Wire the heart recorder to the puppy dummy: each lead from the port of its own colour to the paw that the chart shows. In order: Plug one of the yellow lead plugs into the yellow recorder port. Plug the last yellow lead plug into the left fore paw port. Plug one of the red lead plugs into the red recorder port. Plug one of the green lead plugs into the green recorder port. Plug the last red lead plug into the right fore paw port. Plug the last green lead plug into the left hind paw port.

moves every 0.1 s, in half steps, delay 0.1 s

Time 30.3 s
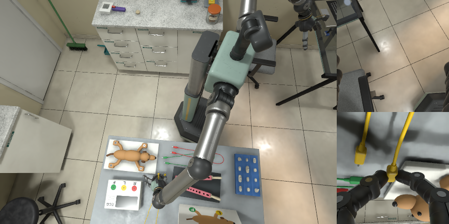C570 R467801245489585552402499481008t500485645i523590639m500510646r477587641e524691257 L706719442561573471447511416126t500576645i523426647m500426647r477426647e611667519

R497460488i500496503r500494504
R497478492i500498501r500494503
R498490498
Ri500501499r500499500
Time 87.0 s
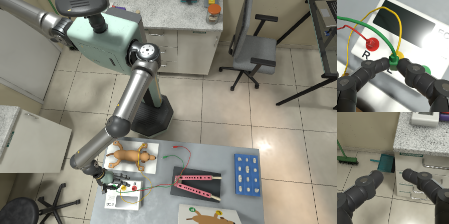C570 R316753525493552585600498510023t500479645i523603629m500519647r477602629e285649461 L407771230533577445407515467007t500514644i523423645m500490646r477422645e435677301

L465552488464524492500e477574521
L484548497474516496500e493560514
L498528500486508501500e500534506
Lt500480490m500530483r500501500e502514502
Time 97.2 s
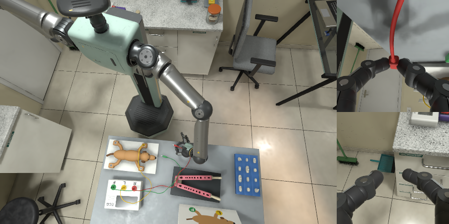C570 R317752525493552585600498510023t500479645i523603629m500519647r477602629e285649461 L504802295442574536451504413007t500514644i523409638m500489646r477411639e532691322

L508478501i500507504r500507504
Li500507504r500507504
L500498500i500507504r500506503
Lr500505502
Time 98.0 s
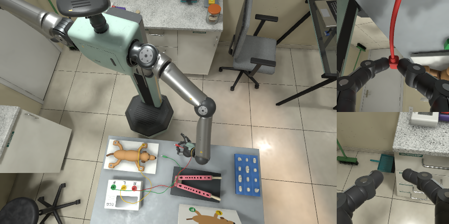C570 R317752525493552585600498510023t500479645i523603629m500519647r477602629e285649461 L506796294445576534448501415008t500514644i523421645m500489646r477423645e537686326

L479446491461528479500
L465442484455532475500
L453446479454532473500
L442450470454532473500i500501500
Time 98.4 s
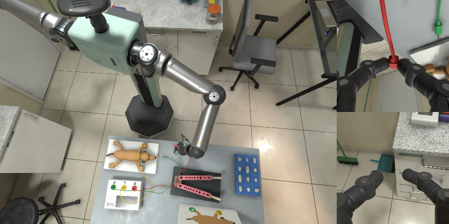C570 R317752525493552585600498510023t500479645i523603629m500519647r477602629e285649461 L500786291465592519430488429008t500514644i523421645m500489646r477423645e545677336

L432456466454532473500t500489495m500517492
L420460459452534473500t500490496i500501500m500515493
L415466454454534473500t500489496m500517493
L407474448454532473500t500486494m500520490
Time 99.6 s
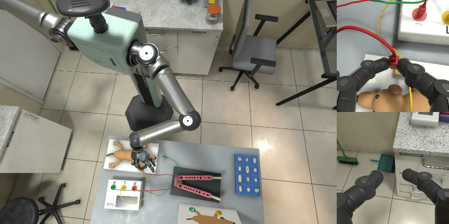C570 R317753525493552585600498510023t500479645i523603629m500519647r477602629e285649461 L443780257501575433400507507007t500514644i523422645m500489646r477423645e511690306

L490546493483510491500
L502528498490506497500
Lm500533480
Lt500483492i500501500m500526486r500501500
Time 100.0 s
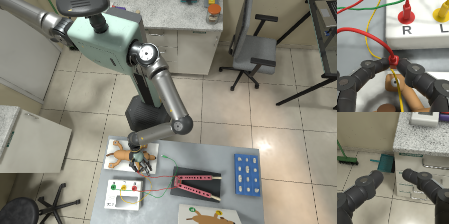C570 R317753525493552585600498510023t500479645i523603629m500519647r477602629e285649461 L440787255500567426402514512007t500514644i523422645m500489646r477423645e507691304

Lt500489496i500502501m500517492r500502501
Lt500491496m500515493r500501501
Li500500501
L502500502t500490496i500499500r500499500
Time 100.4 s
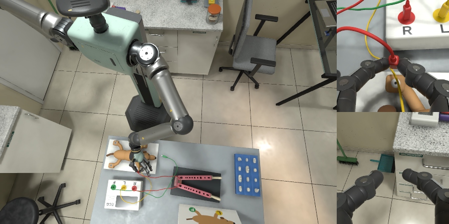C570 R317753525493552585600498510023t500479645i523603629m500519647r477602629e285649461 L440787255500567426402513512008t500514644i523423646m500489646r477424646e507691304

hold
hold
L491502511
L483506523
L483514523500500502500
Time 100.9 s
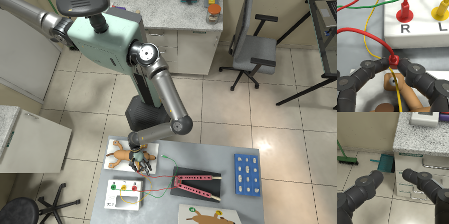C570 R317753525493552585600498510023t500479645i523603629m500519647r477602629e285649461 L438788258500567426402513512008t500514644i523423646m500489646r477423646e506693304

L489522515500500504500
L495530510
L500530504
L506520502
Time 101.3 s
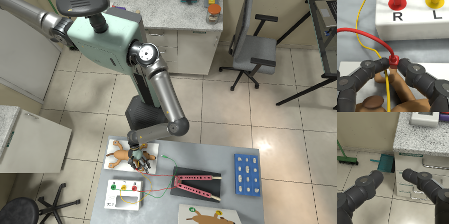C570 R317753525493552585600498510023t500479645i523603629m500519647r477602629e285649461 L436794260499567426401512512008t500514644i523423646m500489646r477423646e502695303

L510510505
L514502505
L518498505
L518498505
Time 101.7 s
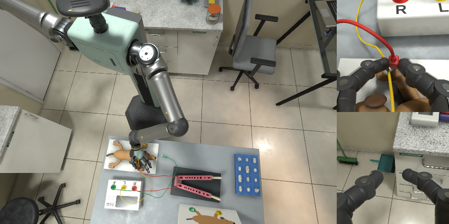C570 R317753525493552585600498510023t500479645i523603629m500519647r477602629e285649461 L439796260499567426401512512008t500514644i523423646m500489646r477423646e503694303

L516500505
L512500505
hold
hold
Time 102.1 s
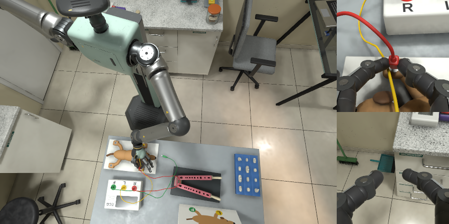C570 R317753525493552585600498510023t500479645i523603629m500519647r477602629e285649461 L441796261499567426401512512008t500514644i523423646m500489646r477423646e504692303

hold
L502504500
L504510498
L504514500
L502514500
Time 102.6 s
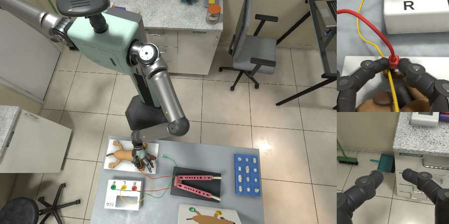C570 R317753525493552585600498510023t500479645i523603629m500519647r477602629e285649461 L441797261499567426401512512008t500514644i523423646m500489646r477423646e502693302

L502510502
Lt500487495m500519491
Lt500485494m500523489
Lt500483492m500526486
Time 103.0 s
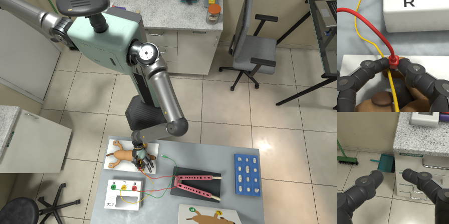C570 R317753525493552585600498510023t500479645i523603629m500519647r477602629e285649461 L441799261499567425401512512007t500514644i523423646m500489646r477423646e502693302

L502502502t500480490m500530483
L502510500t500478488m500533480
L502520500
L502528500
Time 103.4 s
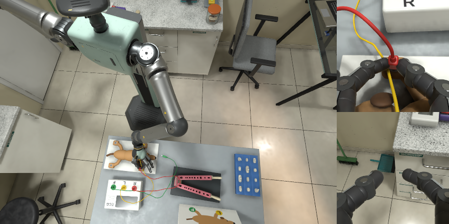C570 R317753525493552585600498510023t500479645i523603629m500519647r477602629e285649461 L440800260499566425401512512006t500513643i523423646m500489646r477423646e501694302

L504534498
L504528496
L506524498
hold
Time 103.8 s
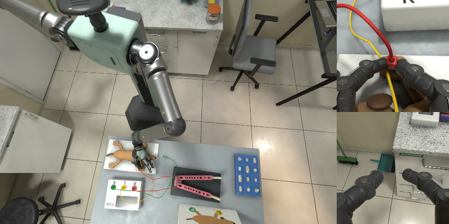C570 R317753526493552585600498510023t500479645i523603629m500519647r477602629e285649461 L440801260499566425401511512006t500511642i523423646m500488646r477423646e499695302

hold
L504506500
L502494500
L502492498
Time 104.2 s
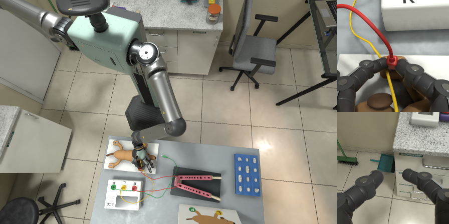C570 R317753525493552585600498510023t500479645i523603629m500519647r477602629e285649461 L440801260499567426401512512006t500512643i523423646m500488646r477423646e500695302

hold
hold
hold
L500502500
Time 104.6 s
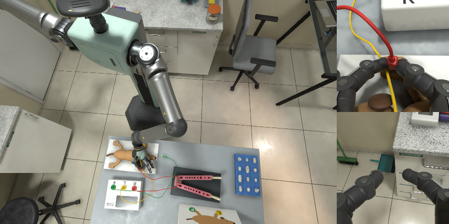C570 R317753525493552585600498510023t500479645i523603629m500519647r477602629e285649461 L440801260499567426401512513006t500512643i523423646m500488646r477423646e500694302

L500510498
L502516498
L502524498
L502530496
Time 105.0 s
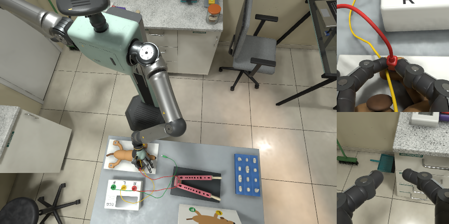C570 R317753526493552585600498510023t500479645i523603629m500519647r477602629e285649461 L440801260499566425401512512006t500511642i523423646m500487646r477423646e499695302

L504534496
L506534496t500482492
hold
hold
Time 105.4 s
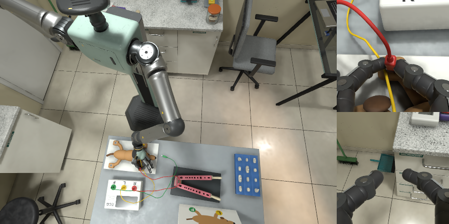C570 R317753526493552585600498510023t500479645i523603629m500519647r477602629e285649461 L440803260499566424401512512006t500510641i523423646m500487646r477423646e498696301

hold
L504508498
L502494498
L500492498
hold
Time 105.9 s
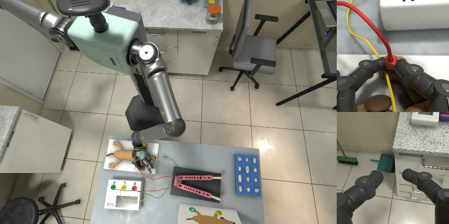C570 R317753525493552585600498510023t500479645i523603629m500519647r477602629e285649461 L440802260499567426402512513006t500511642i523423646m500487646r477423646e499695302

hold
hold
L500500498t500484492i500497498m500532482r500497498
L500504498t500494497i500488493m500518491r500487493
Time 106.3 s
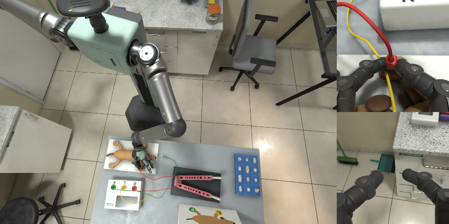C570 R317753525493552585600498510023t500479645i523603629m500519647r477602629e285649461 L440802260499567426402512513006t500511643i523423646m500487647r477423646e499695302

Lt500506501i500481489m500500498r500483490
L502504500t500510502i500484491m500494500r500482489
Lt500511502i500487491m500493500r500485489
L502498506t500509502i500492493m500493501r500490492
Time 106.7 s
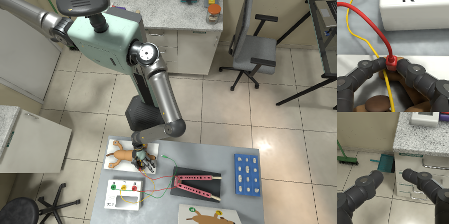C570 R317753525493552585600498510023t500479645i523603629m500519647r477602629e285649461 L440802259499567426401512512018t500518644i523403634m500483646r477403634e498695301

L503480520t500504501i500495496m500497500
L504460534
L503442548502498502500t500499500i500496496m500501500
L505432550504496504500
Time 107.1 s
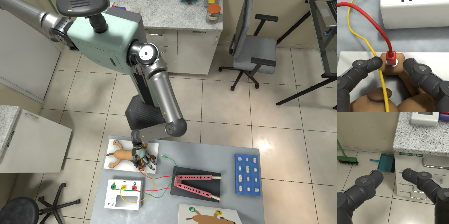C570 R317753525493552585600498510023t500479645i523603629m500519647r477602629e285649461 L440795266499567426401511512025t500522645i523400632m500480646r477398629e504693303

L508430537508494505500i500497497
L511434519508492505500i500498498e546528535
L518440507508492505500e526524526
L518442503510492505500e513518515
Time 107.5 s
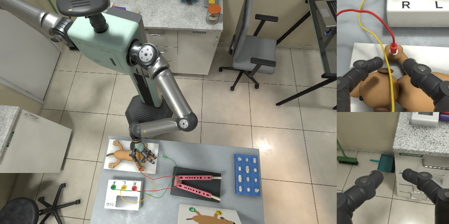C570 R317753525493552585600498510023t500479645i523603629m500519647r477602629e285649461 L442780272499571430401507508023t500521645i523401633m500480646r477398629e515697310

L524440504514490507500
L534432502519484509500i500498498e508474495
L554426499527476514500e526434498
L572424499537470518500e553402515
